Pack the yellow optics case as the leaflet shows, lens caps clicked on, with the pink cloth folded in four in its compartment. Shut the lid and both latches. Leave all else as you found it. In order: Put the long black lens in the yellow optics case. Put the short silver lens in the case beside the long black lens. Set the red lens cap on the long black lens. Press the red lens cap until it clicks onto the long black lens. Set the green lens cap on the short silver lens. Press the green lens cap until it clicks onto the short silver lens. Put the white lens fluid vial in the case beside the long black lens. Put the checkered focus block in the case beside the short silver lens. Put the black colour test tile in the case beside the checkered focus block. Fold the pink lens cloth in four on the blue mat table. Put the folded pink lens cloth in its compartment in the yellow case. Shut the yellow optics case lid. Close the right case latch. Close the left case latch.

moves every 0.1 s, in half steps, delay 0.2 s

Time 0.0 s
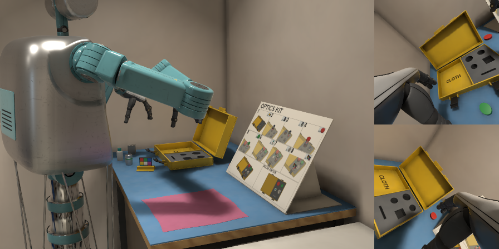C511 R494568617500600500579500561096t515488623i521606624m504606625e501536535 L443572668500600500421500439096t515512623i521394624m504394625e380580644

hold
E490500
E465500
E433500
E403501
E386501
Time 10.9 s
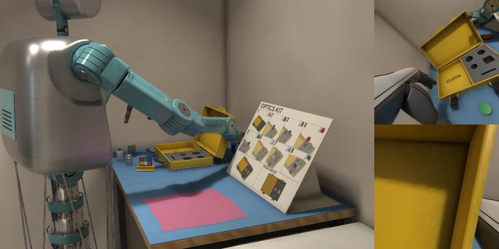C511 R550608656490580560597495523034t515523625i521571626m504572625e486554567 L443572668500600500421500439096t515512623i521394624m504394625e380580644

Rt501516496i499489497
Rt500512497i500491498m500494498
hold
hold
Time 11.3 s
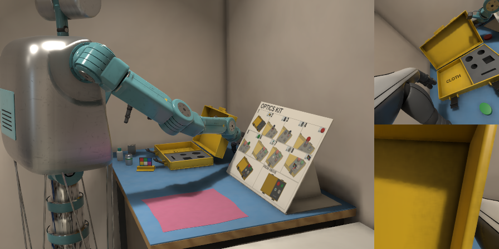C511 R550608656490580560597495523029t516526624i521569625m504571625e486554567 L443572668500600500421500439096t515512623i521394624m504394625e380580644

R504496495495500496500t501513497m501495499
R509490491491500491500
R514482488487500489500
R513480486484500488500
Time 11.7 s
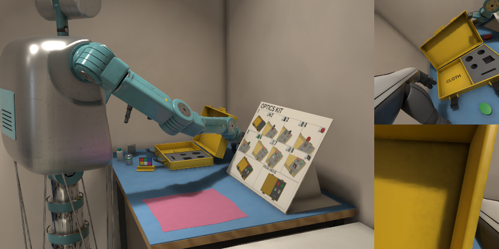C511 R550608656491581558597494523029t515525624i521568625m504570625e486554567 L443572668500600500421500439096t515512623i521394624m504394625e380580644

R513480482482500487500t501514497e513492486
R510484476480502488500t501516496i499490498m500494498
R501486470477502492500t501518495i499488497m500493498
R488490461476504493500t501519495
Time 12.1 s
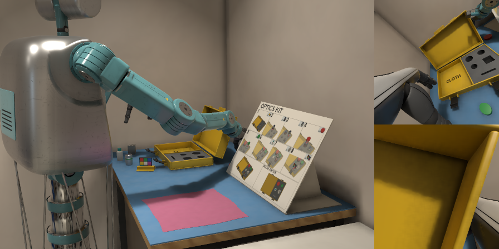C511 R553605652499587549596488524029t515525624i521568625m504570625e487554565 L443572668500600500421500439096t515512623i521394624m504394625e380580644

R468486454479504496500t502519495
R449480449487504498500
R435476449496502497500
R426476454504502500500e489522422
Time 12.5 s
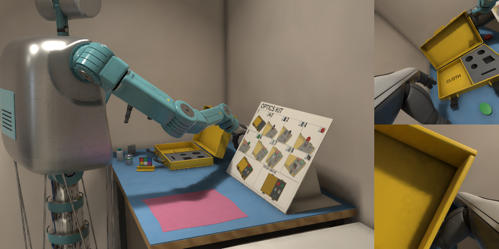C511 R551602644505594534596487523029t515525624i521568625m504570625e489555558 L443572668500600500421500439096t515512623i521394624m504394625e380580644

R421478461510502501500e484520426
R418482468514502504500e478520436
R415484483517502506500
R416484501519502510500
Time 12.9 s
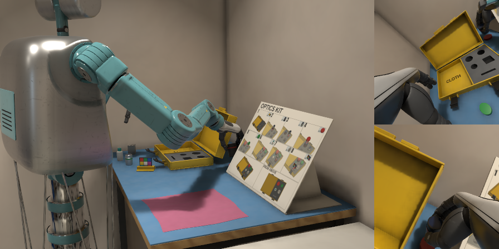C511 R536597633507593535597485521029t515525624i521568625m504570625e486560541 L443572668500600500421500439096t515512623i521394624m504394625e380580644

R421484526519502510500
R430484548519504510500
R440490565517502509500e476522548
R452500575514502508500e480518559
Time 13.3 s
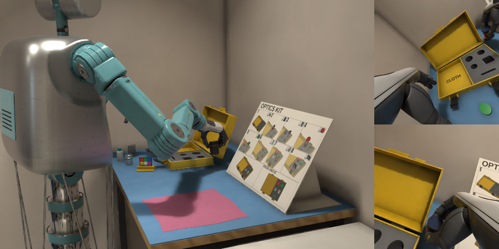C511 R518593634503588547598488517029t515525624i521568625m504570625e480566535 L443572668500600500421500439096t515512623i521394624m504394625e380580644

R461516579512502509500
R467526576511502508500
R477526561507502505500
R485522543505502502500
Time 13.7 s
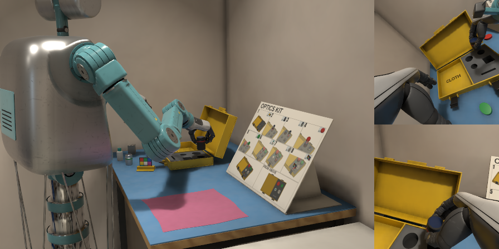C511 R507593649498582557599493514029t515525624i521568625m504570625e474571547 L443572668500600500421500439096t515512623i521394624m504394625e380581644

R494512522
hold
R500498500501500502500
hold
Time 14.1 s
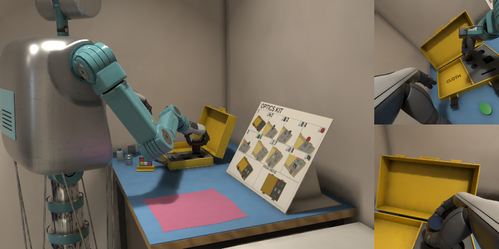C511 R503598659497580560599494512029t515525624i521568625m504570625e469572555 L443572668500600500421500439096t515512623i521394624m504394625e380580644

R499500498500500500500
hold
R500500500
R501502502497500499500
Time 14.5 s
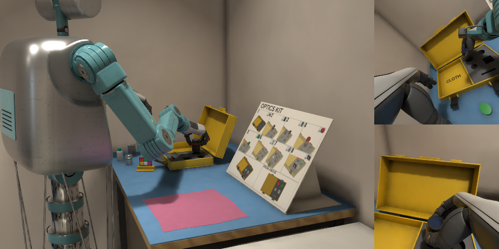C511 R503598659497580560599495512029t515525624i521568625m504570625e469572555 L443572668500600500421500439096t515512623i521394624m504394625e380580644

R500502504495500498500
R500504504494500497500
R499504503494500497500
R498506501495500498500
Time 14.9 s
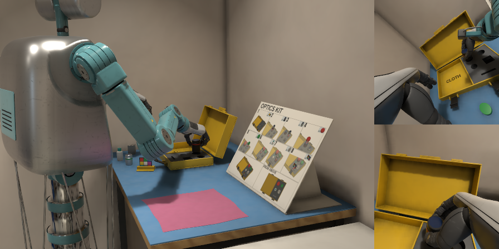C511 R503598660497581559599495512029t515525624i521568625m504570625e469572556 L443572668500600500421500439096t515512623i521394624m504394625e380580644

R500508500
R500510500
R500510500
R498510501
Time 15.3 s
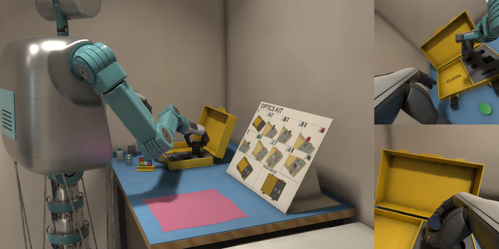C511 R503600660498583556599494513029t515525624i521568625m504570625e469572557 L443572668500600500421500439096t515512623i521394624m504394625e380580644

R500510500
R500510500m500492497
R500510500e503498498
R500510500
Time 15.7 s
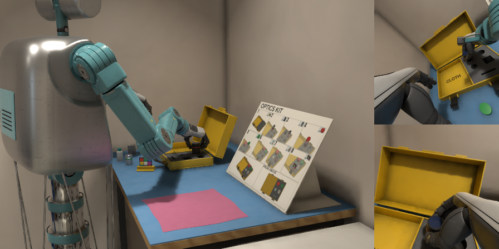C511 R503602660498583556599494513029t515525624i521568625m504570625e469572557 L443572668500600500421500439096t515512623i521394624m504394625e380580644

R502508499
R500510500
R500508500
R500504500
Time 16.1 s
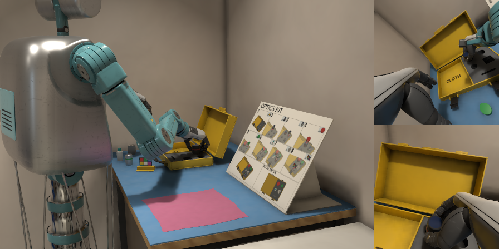C511 R503604660498583556599494513029t515525624i521568625m504570625e469572557 L443572668500600500421500439096t515512623i521394624m504394625e380580644

hold
hold
Rt501510498i500494499m500496499
Rt499500500i500500501m500500501
Rt500499500i500501500m500501500
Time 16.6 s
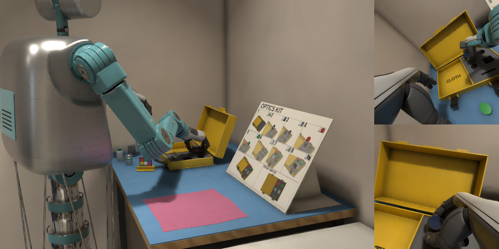C511 R503605660498583556599493513029t515525624i521568625m504570625e469572557 L443572668500600500421500439096t515512623i521394624m504394625e380580644

R500502500t500499500i500502500m500502500
Rt500499500m500503500
Rt500498499i500503499m500504500
Rt500494500i500506500m500508501
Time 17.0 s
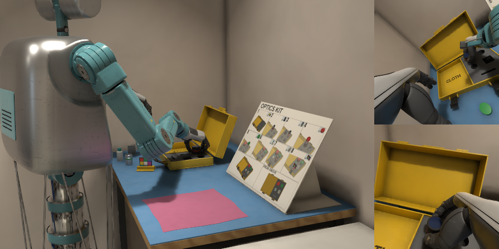C511 R503605660498583556599493513033t515523625i521570626m504571625e469572557 L443572668500600500421500439096t515512623i521394624m504394625e380580644

Rt500495500m500508501
Rm500508501
hold
R500492500
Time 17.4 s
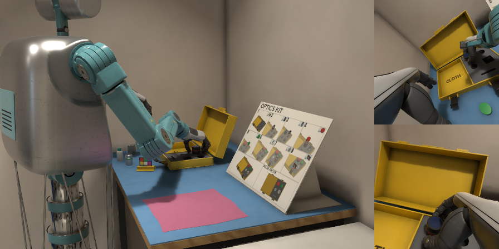C511 R503605660498583556599494513043t515518624i521576626m504577625e469572557 L443572668500600500421500439096t515512623i521394624m504394625e380580644

R500476500
R498454501495496498500t500502500i500498500m500496500
R495436498486488496500
R488428495481480495500m500495500e539470508
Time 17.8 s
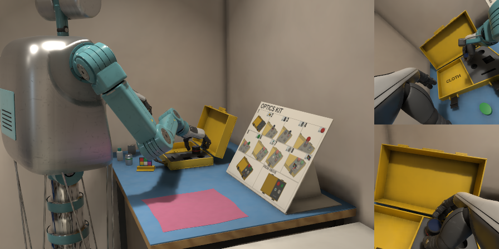C511 R503602660498583555599494513046t515517624i521576626m504581626e469572557 L443572668500600500421500439096t515512623i521394624m504394625e380580644

R480430493477478492500t500503500i500498500m500500499e541468512
R468442488476476493500t500501500i500500499m500498500
R454462480476476493500
R447486475476474493500t500499500i500501500
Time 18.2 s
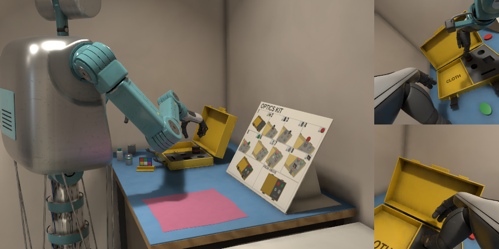C511 R499588658496590542596491528040t515520624i521574626m504577625e476567559 L443572668500600500421500439096t515512623i521394624m504394625e380580644

R442510473475474491500
R443528475475476491500
R446540477476476493500
R452546479476476493500
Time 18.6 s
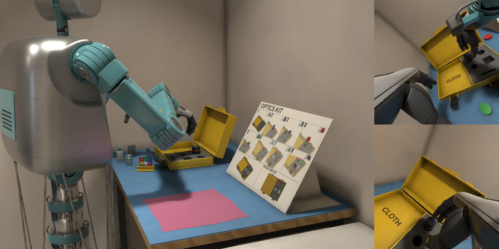C511 R488586652496597524588492547040t515519624i521575625m504575625e479565560 L443572668500600500421500439096t515512623i521394624m504394625e380580644

R457548480476476493500e498500501
R464544485479480496500e499498503
R476536490485486497500
R485524494492492498500
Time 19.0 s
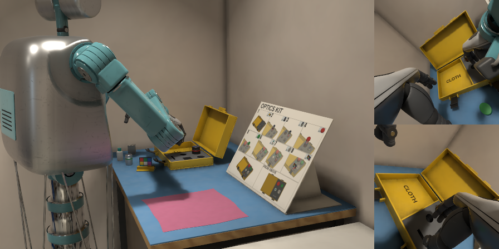C511 R478596647499600506578498562040t515519624i521574625m504575625e477566559 L443572668500600500421500439096t515512623i521394624m504394625e380580644

R495510498
hold
R500500500
hold
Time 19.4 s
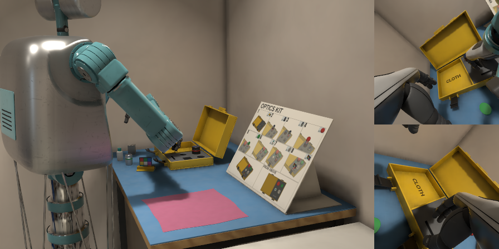C511 R475600645500600500575500566040t515519624i521574625m504575625e477566559 L443572668500600500421500439096t515512623i521394624m504394625e380580644

B497500505
B488502518
B477503535
B466504549
B460505558
B459505561
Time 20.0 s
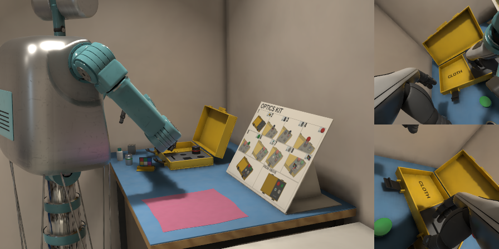C511 R468601648500600500571500570040t515519624i521574625m504575625e474566562 L434573669500600500424500435096t515512623i521394624m504394625e372580641

R500500500 B463504556
B471503544
B482502528
B493501511
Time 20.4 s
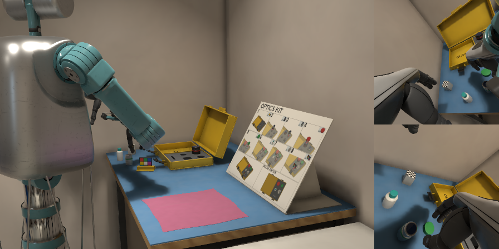C511 R439600652500600500557500582040t515519624i521574625m504575625e461566568 L402572666500600500437500422096t515512623i521394624m504394625e347580628

hold
hold
hold
hold
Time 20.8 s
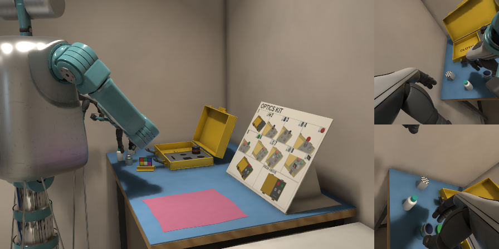C511 R431600652500600500553500585040t515519624i521574625m504575625e457566570 L394572664500600500441500419096t515512623i521394624m504394625e341580623

hold
hold
R502514502
R502528502
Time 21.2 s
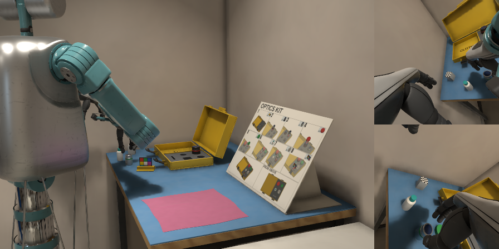C511 R432600652500600500553500585040t515519624i521574625m504575625e458566570 L394572664500600500441500419096t515512623i521394624m504394625e341580624

R502536502
R500532502
R500520500
hold
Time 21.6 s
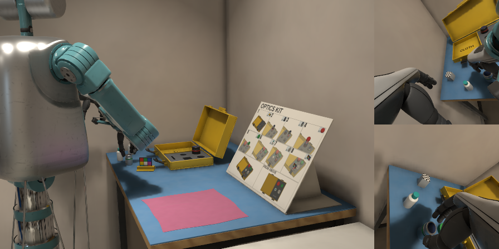C511 R432605652500600500553500585040t515519624i521574625m504575625e457567569 L394572664500600500441500419096t515512623i521394624m504394625e341580624

hold
Rt500503500i500497500m500497500
Rt500508500i500491500m500491500
Rt500512500i500488500m500488500
Rt500508500i500492500m500492500
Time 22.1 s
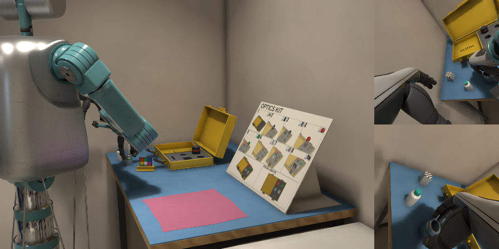C511 R432608652500600500553500585039t515520624i521574625m504574625e456568568 L394572664500600500441500419096t515512623i521394624m504394625e341580624

Rt501505499i500496499m500498499
Rt501511496i500493497m500498498
Rt502519494i499489496m500495497
hold
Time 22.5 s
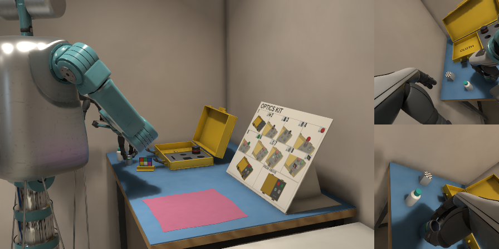C511 R432608652500600500553500585023t515527625i521565626m504565626e456568568 L394572664500600500441500419096t515512623i521394624m504394625e341580624

Ri499488496m500494498
hold
hold
R508484500t501518495 L496502501500502500500t500495501i500505501m500506500
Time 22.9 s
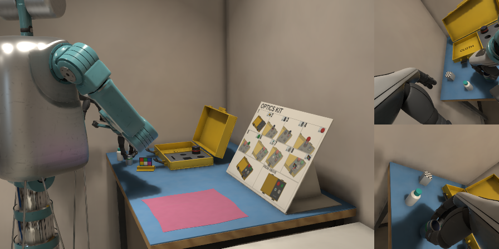C511 R432608652500600500553500585020t515529624i521565625m504565625e456568568 L394572664500600500441500419096t515512623i521394624m504394625e341580624

R524466497 L492506502500504500500t500489501i500511501m500511500e480502513
R554456494 L489512505500508500500t500489501i500512501m500512500e467504518
R580454492 L485516505500512500500t500487500i500512500m500512500e461506517
R598460490 L479518505500516500500t500488500i500511500m500512500e449506518
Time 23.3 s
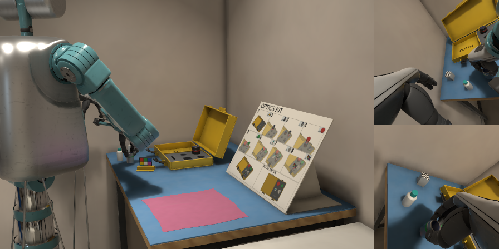C511 R433606652500600500553500585020t515529624i521565625m504565625e458567568 L394573664500600500440500420096t515509624i521398625m504397625e339581625

R604470489 L473522506500518500500t500495500i500500499m500503500e435504523
R608478490 L471524509500518500500t500488500i500507500m500504500e428500524
R608482490 L471524509500520500500t500498500i500502500m500502500e427496523
R610486490 L473524508500520498500t500496500i500506500m500505500e435496513
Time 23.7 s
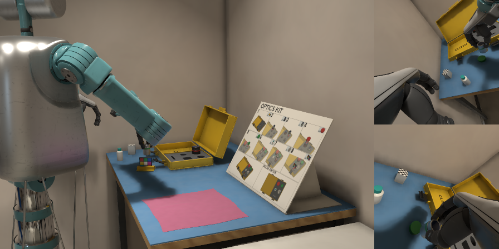C511 R454596650500600500553500585020t515529624i521565625m504565625e469560562 L389577666500600500431500427065t515493624i521413625m504413625e328582629

R610490488 L471524509500520498500t500496500i500504500m500502500e443496501
R610496488 L471524509500518500500t501480497i500513499m500506499
R608500488500500498500 L473524508500518500500t500497500i500503500m500502500
R608506490 L477522507498516500500t500505500i500498500
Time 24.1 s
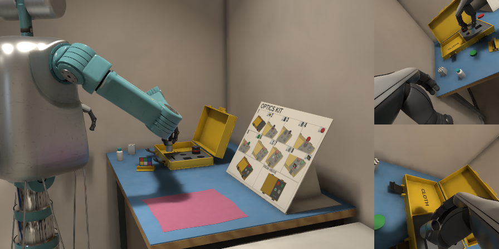C511 R475593648500600500553500585020t515529624i521565625m504565625e477554555 L384582667500600500423500437058t515489624i521416625m504415625e314581631

R600512490 L481518506498514500500
R576518491 L486512503500510500500i500496500
R548522495 L490508502502506500500
R522514497
